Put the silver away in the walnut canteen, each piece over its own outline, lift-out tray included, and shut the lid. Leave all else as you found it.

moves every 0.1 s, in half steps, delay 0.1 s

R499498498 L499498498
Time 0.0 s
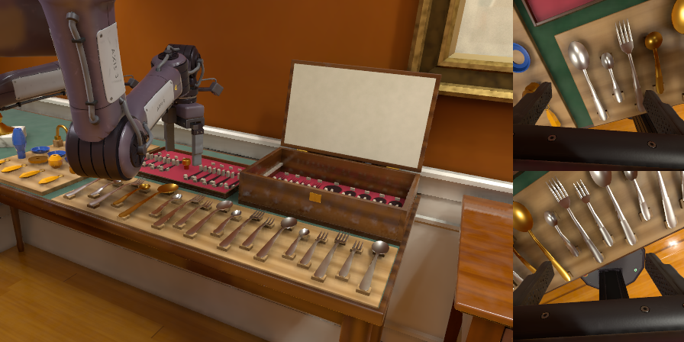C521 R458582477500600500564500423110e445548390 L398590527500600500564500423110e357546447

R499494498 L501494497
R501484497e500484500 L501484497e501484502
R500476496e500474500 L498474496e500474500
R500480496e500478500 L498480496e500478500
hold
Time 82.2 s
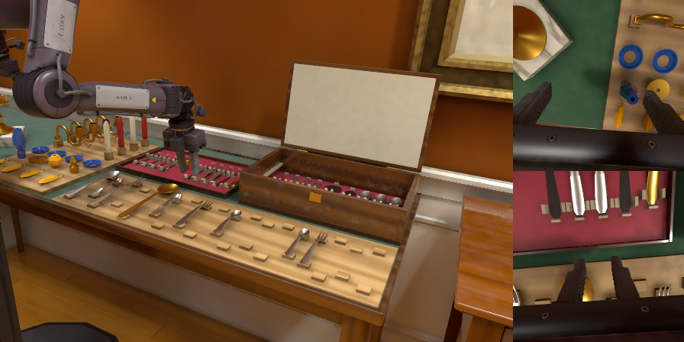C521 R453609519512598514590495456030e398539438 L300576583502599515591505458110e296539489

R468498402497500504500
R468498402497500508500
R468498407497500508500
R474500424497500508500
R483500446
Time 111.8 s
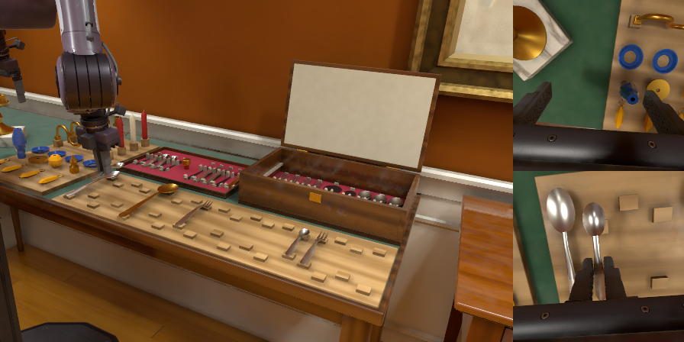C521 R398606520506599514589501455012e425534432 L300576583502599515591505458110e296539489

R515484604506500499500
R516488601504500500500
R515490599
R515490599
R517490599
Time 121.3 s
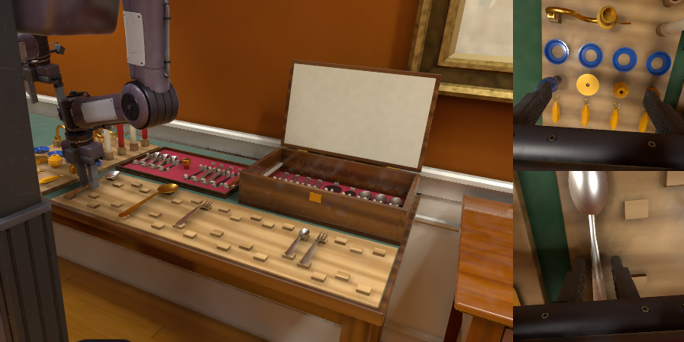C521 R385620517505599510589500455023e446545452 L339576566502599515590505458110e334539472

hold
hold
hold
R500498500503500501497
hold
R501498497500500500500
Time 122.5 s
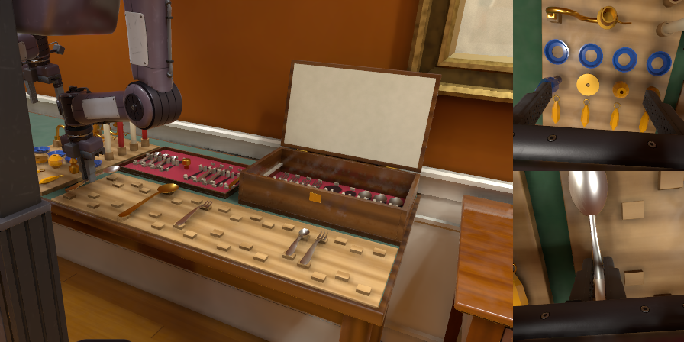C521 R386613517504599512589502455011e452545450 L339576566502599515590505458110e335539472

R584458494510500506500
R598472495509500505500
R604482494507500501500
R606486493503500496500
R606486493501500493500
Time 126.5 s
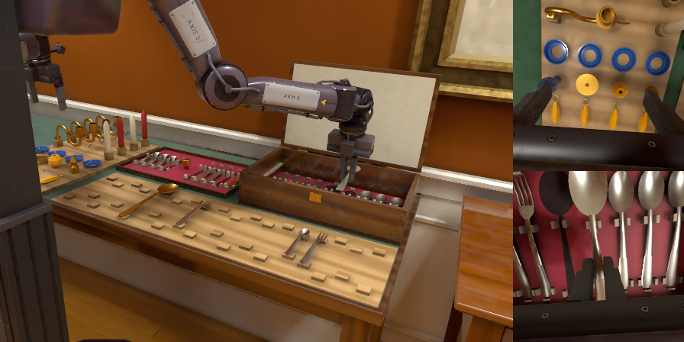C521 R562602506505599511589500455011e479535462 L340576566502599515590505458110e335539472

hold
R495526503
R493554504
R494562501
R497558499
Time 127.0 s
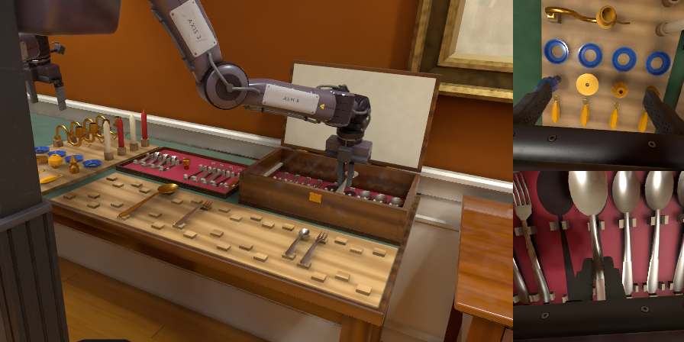C521 R561610507505599511589500455011e482534461 L340576566502599515590505458110e335539472

R497544499
R497526499
R497514499
R497508499499500498508
R497502499
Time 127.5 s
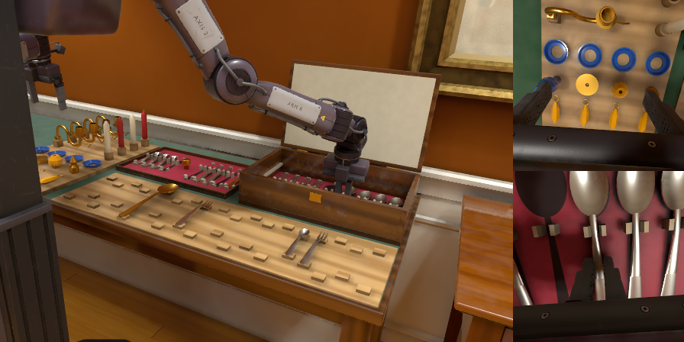C521 R561620507505599511589500455011e484533462 L340576566502599515590505458110e335539472

hold
R497498499
hold
hold
R497472499
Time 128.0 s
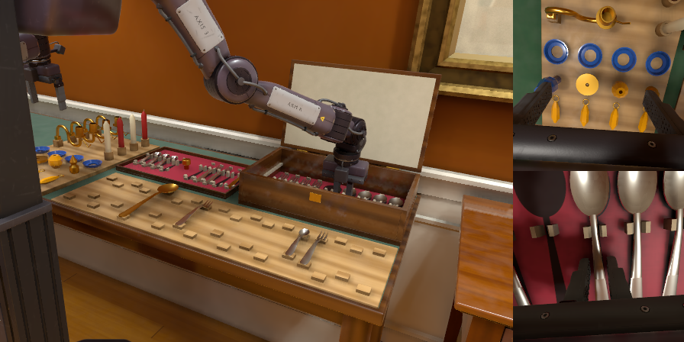C521 R561620507506599510589500455020e484533462 L340576566502599515590505458110e335539472

R496446495502500499510
R486432476503500496500
R475430450505500491500
R471434432507500483500
R468442420508500476500
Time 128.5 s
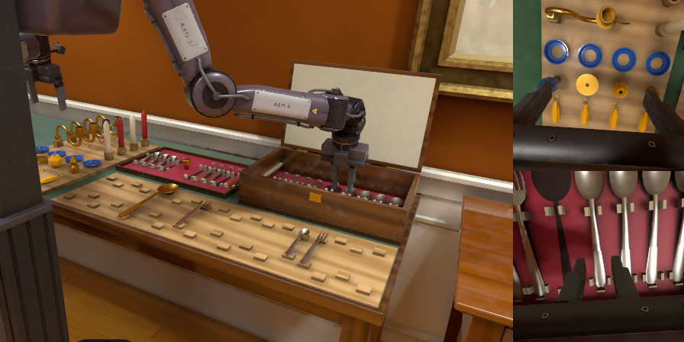C521 R558604498513598514589495455030e469541454 L340576566502599515590505458110e335539472

R467452414506500477500
R465464410501500479500
R461488408497500484500
R458512405496500491500
R458528405494500505500
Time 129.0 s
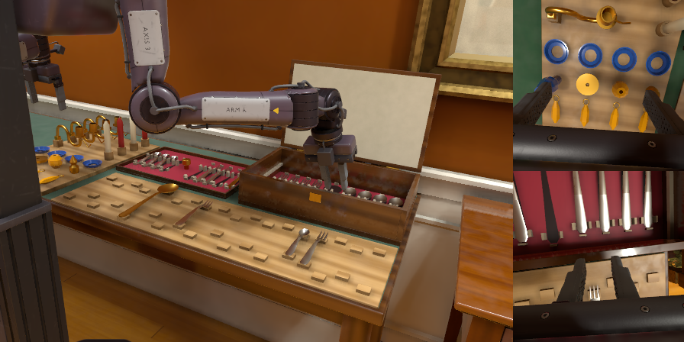C521 R548597473530594515587480455030e447545441 L340576566502599515590505458110e335539472

R457536407493502517500
R454540411495500527500
R453538414497500530500
R461532430499500525500
R473522449499500516500
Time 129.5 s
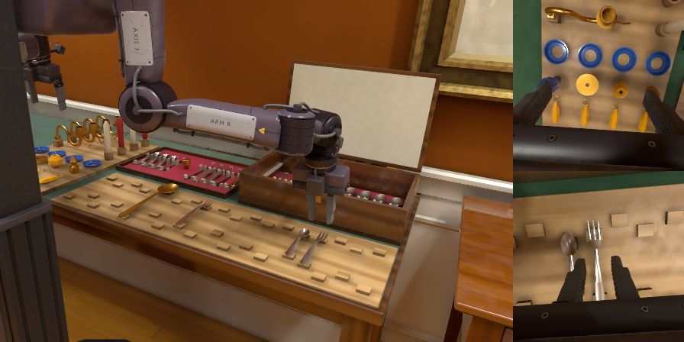C521 R536608450509599511589497455030e448545448 L340576566502599515590505458110e335539472

R484510472
hold
hold
hold
R498524501
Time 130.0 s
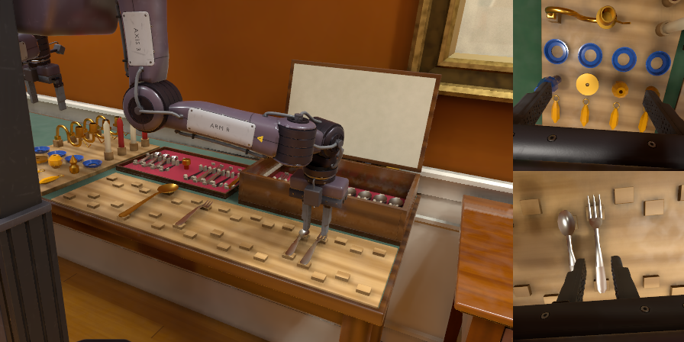C521 R534609446506599511590500455030e448545448 L340576566502599515590505458110e335539472

R497548499
R496550497501502502500
R499538498500502500479
R500520500
R497506499
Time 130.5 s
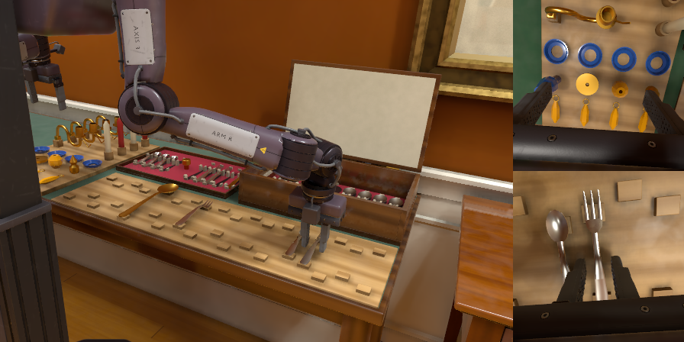C521 R534620446505599510589500455029e448544439 L340576566502599515590505458110e335539472

hold
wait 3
R497500499500500500497
hold
hold
R498474501
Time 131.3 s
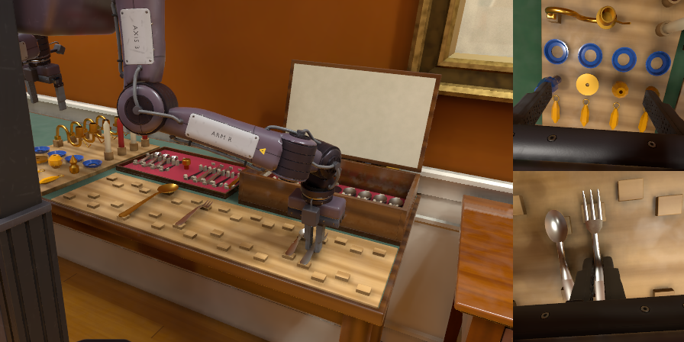C521 R534620446506599510589500455011e448544439 L340576566502599515590505458110e335539472

R497448504501500497500
R492432520498500487500
R482426536496500478500
R475426550497498470500
R472434561498498470500
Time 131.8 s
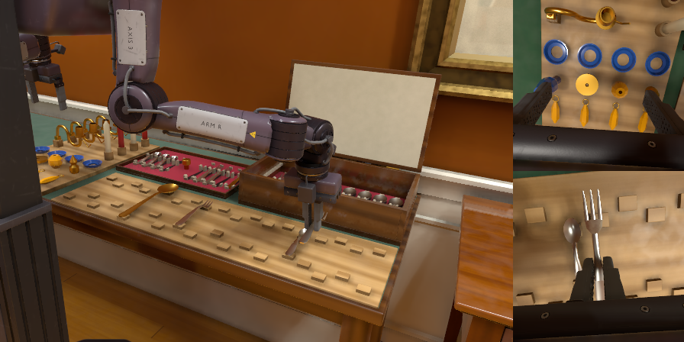C521 R532605452517598508588488455010e435544441 L340576566502599515590505458110e335539472

R465440569504500480500
R461448575505500491500e466488476
R458468583e490488456
R454488587e507486441
R450496589503500501500e525488446
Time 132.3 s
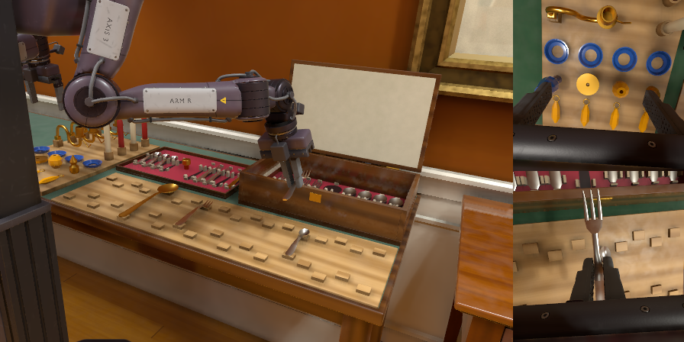C521 R521592473530595509586477455010e427540427 L339576566502599515590505458110e334539472

R448500590504500505500e535494463
R446502589504498509500e531504496
R446502589505498511500
R446502591509498513500
R447502593510498515500
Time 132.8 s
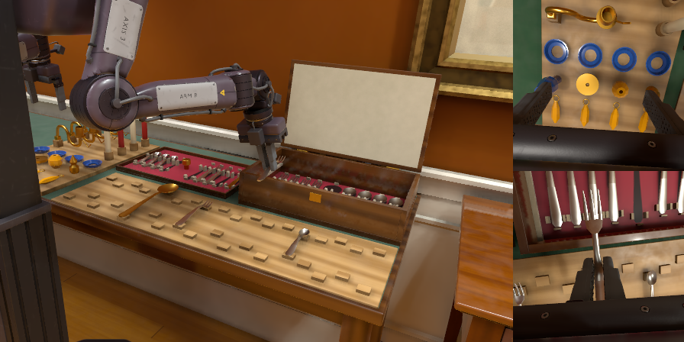C521 R507592498523596513588485455010e435541426 L340576566502599515590505458110e335539472

R445502592507498514500
R446504589504500513500
R448508585502500513500
R450516585498498510500
R454534578495500509500
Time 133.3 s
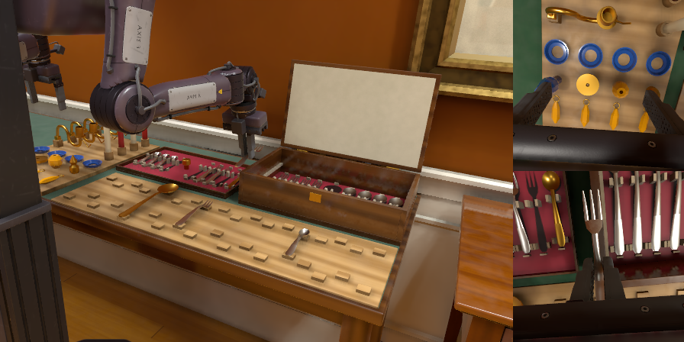C521 R493594524511598517589498455010e441544440 L339576566502599515590505458110e335539472

R458552569493500508500
R459558567494500505500
R461556566496500502500
R466544554498500501500
R476530538
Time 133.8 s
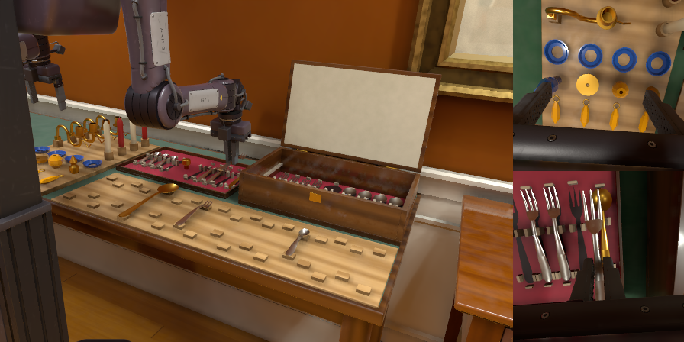C521 R482609544506599511589500455010e451545453 L339576566502599515590505458110e335539472

R487514520
hold
hold
hold
hold
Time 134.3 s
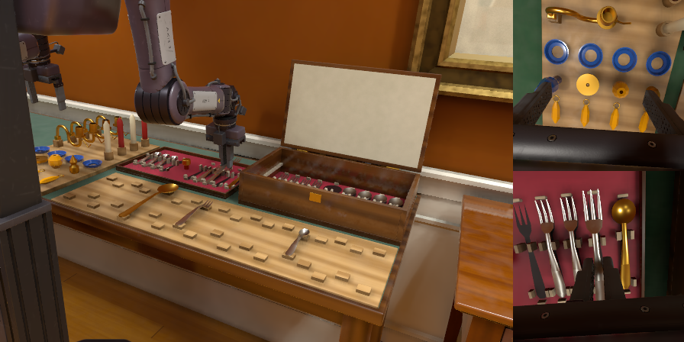C521 R479612548506599511589500455010e451544455 L339576566502599515590505458110e335539472

hold
R499524498
R497546499
R499542498
R501526497
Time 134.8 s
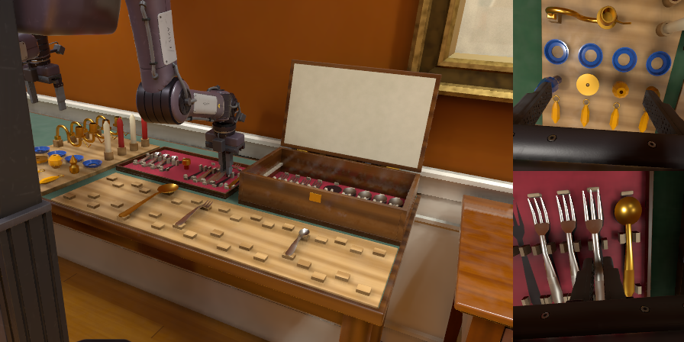C521 R479619548506599511589500455010e452544457 L339576566502599515590505458110e335539472

R501516497
R499510498500498500508
hold
R499500498
hold
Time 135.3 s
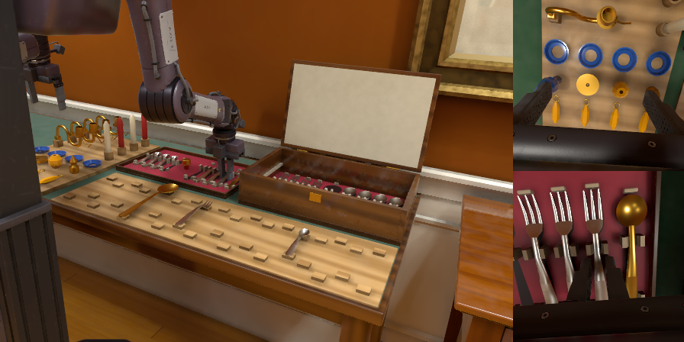C521 R479622548506599511590500456018e453544457 L339576566502599515590505458110e335539472

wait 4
R501498497
hold
R501500497
hold
hold
R499474498
R499452494500500500512
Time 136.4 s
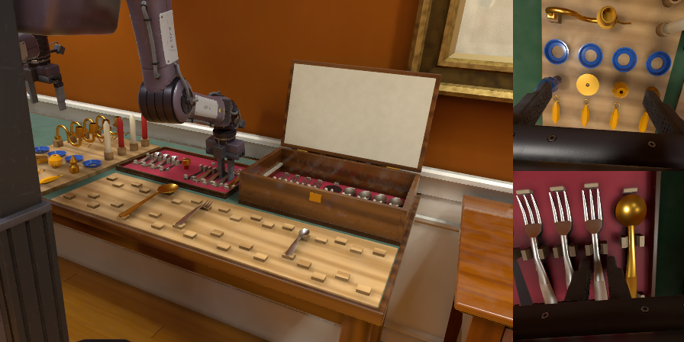C521 R479622548505599511590500456018e452544457 L339576566502599515590505458110e335539472

R494446474
R488452448502500499500
R483470424504500498500
R478488409505500497500
R477496402505500497500
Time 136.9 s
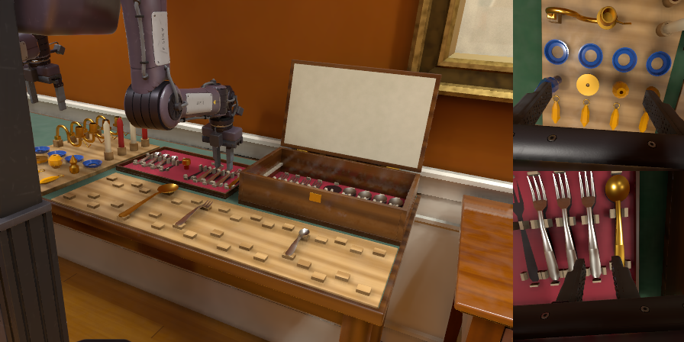C521 R476610535506599513590500456030e447544439 L339576566502599515590505458110e335539472

R478498400
R476498401
R475498403500500500500
R477496402
R476496401498500501500
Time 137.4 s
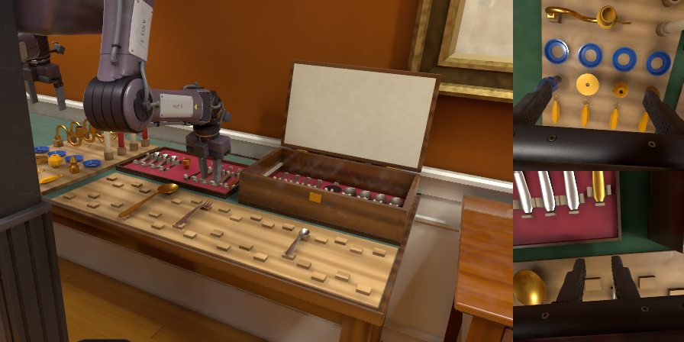C521 R470609508507599515590500456030e439536413 L339576566502599515590505458110e335539472

R475498399495500503500
R475498403495500503500
R480498423495500503500
R487498446
R493500472
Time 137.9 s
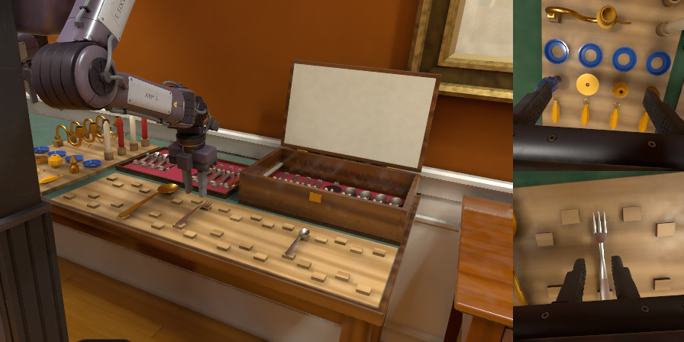C521 R464609484506599511590500456030e431523397 L339576566502599515590505458110e335539472

R497500490
hold
hold
hold
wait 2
R498502501
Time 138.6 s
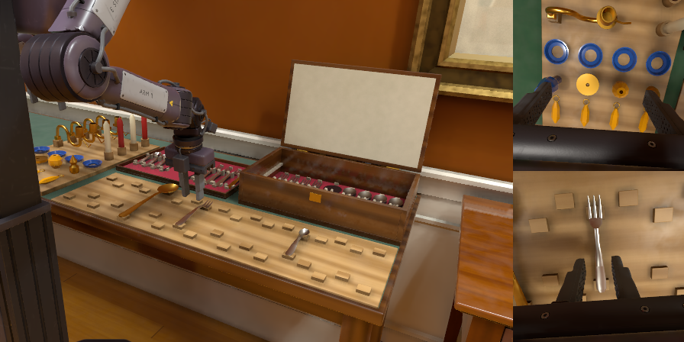C521 R463609482505599511590500456030e431522397 L339576566502599515590505458110e335539472

hold
hold
hold
R501526497
R501550497500502500500
R501550497
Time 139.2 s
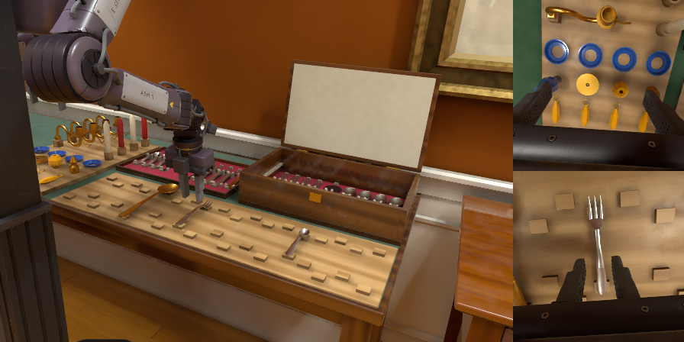C521 R463613482505599511590500456030e433524398 L339576566502599515590505458110e335539472

R499538498500500500478
R499522498
R500508500
hold
hold
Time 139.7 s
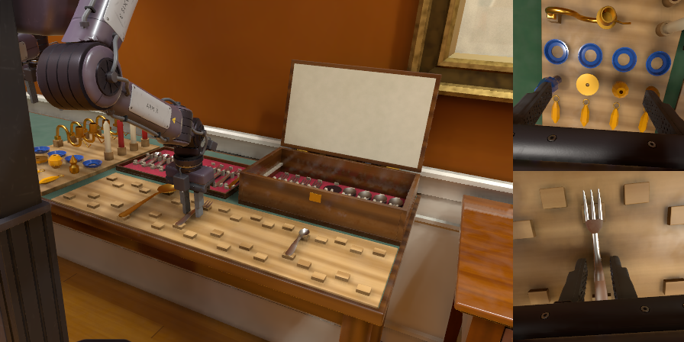C521 R463620482505599511589500455012e435525399 L339576566502599515590505458110e335539472

hold
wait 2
R499476498
R499454503
R498448523502500499500
R494452547504500498500
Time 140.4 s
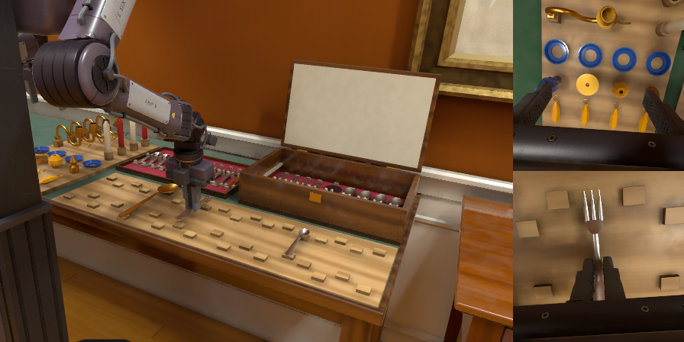C521 R463614483505599511589500455011e434524398 L339576566502599515590505458110e335539472

R494470574504500498500
R494492592504500498500
R493502599
R492504597
R490502598
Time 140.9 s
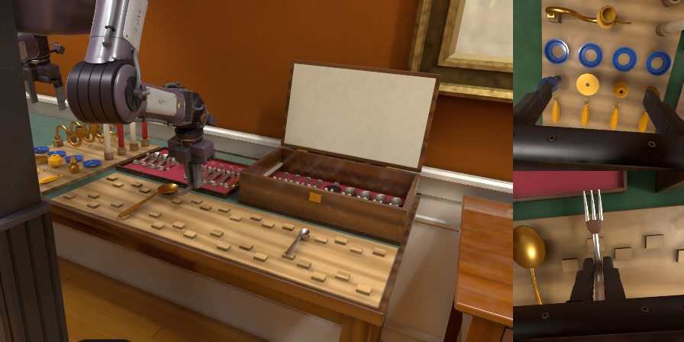C521 R461609506507599513589500455011e444536414 L339576566502599515590505458110e335539472

R489502597
R491502596
R491504596499500503500
R489504597
R489504597498500501500
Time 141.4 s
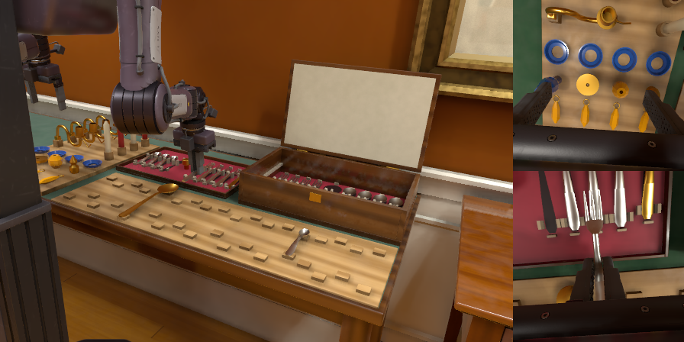C521 R459611533506599513589500455011e448544440 L339576566502599515590505458110e335539472

R490504594498500501500
R491502591498500501500
R493500572
R495500549
R498500523
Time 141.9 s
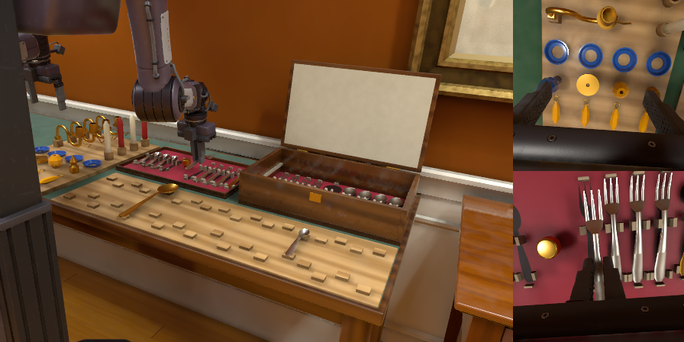C521 R457612557506599510589500455011e449544463 L339576566502599515590505458110e335539472

hold
hold
R501498497
hold
hold
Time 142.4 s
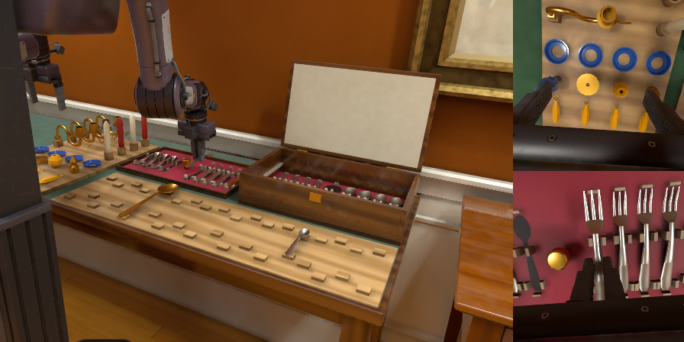C521 R457612559505599511589500455011e449543464 L339576566502599515590505458110e335539472

R501522497
R501546497
R501542497
R499526498
R499516498
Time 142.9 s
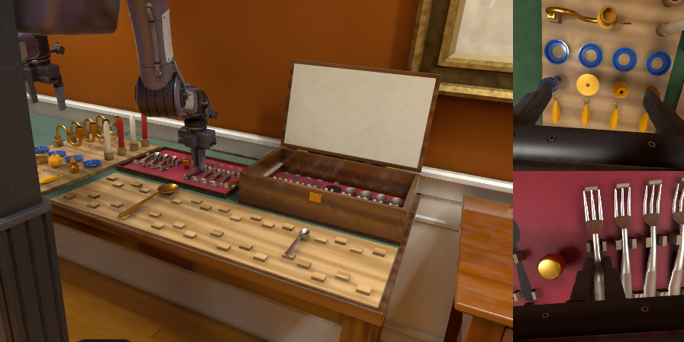C521 R457620559506599511589500455011e449543466 L339576566502599515590505458110e335539472

R499510498500500500508
R501504497
R501502497
hold
hold
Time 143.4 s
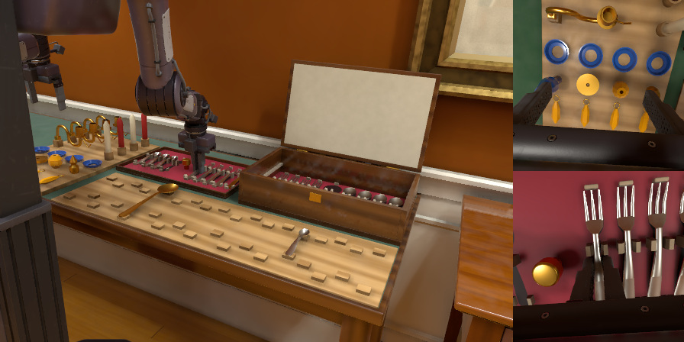C521 R457622559506599511589500455011e449543466 L339576566502599515590505458110e335539472

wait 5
R501498497
hold
hold
R501476497
R498452492500500500511
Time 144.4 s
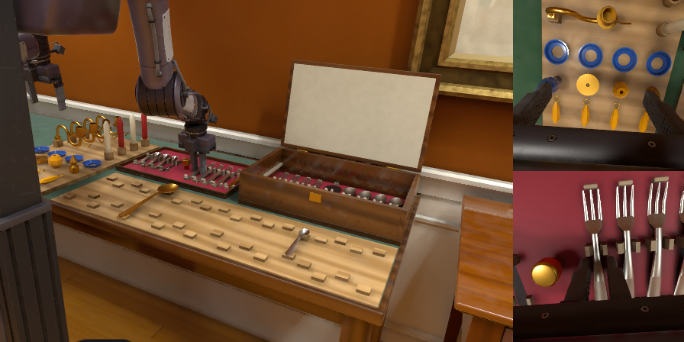C521 R457621559506599511589500455019e449543466 L339576566502599515590505458110e335539472

R490444471503500501500
R482450449
R471470427504500498500
R464488413505500497500
R461496403504500500500
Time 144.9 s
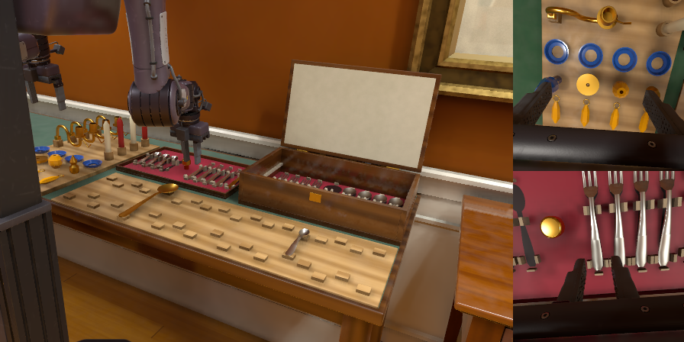C521 R451610544506599514589501455030e449545447 L339576566502599515590505458110e335539472

R461498403504500500500
R461498406
R461498406
R462498405498500501500
R461498403496500502500
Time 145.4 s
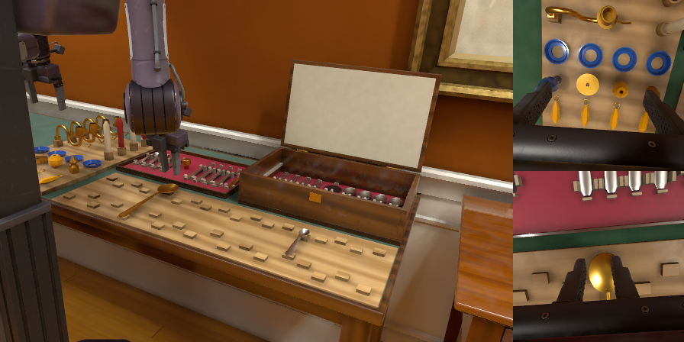C521 R440609518506599516589502455030e456540423 L339576566502599515590505458110e335539472

R461498401494500501500
R463498407494500501500
R470498425496500500500
R478498446496500500500e539482488
R488498470
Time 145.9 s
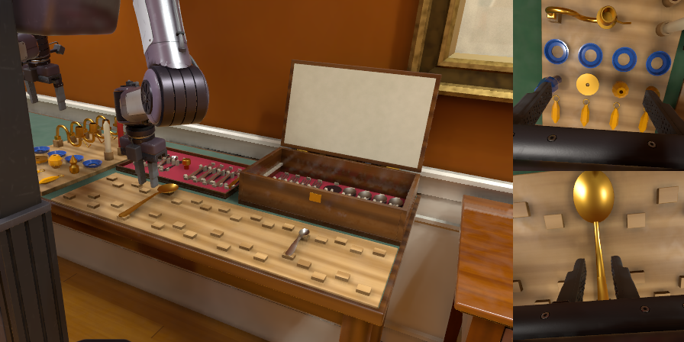C521 R431609496506599511589500455030e468532414 L339576566502599515590505458110e335539472

hold
hold
hold
hold
hold
hold
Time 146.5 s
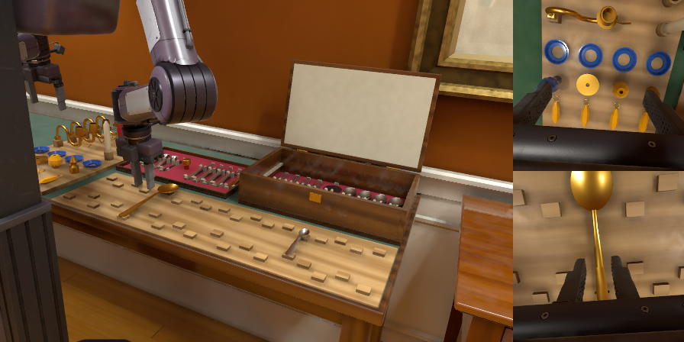C521 R430609495506599511589500455030e469532414 L339576566502599515590505458110e335539472

R498500501
hold
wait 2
R501526497
R500550496500498500500
R500550496
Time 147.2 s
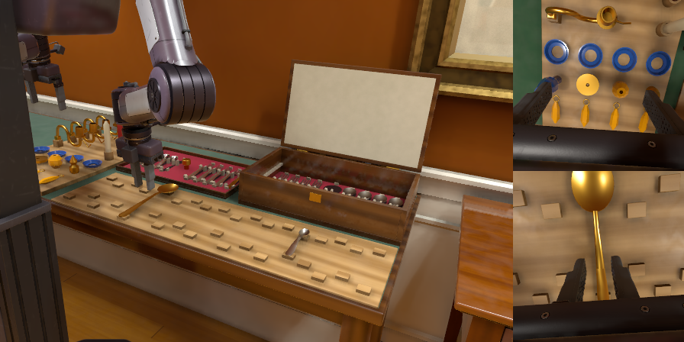C521 R430613495506599511589500455030e466533413 L339576566502599515590505458110e335539472

R501538497500500500480
R501522497
R499508498
hold
hold
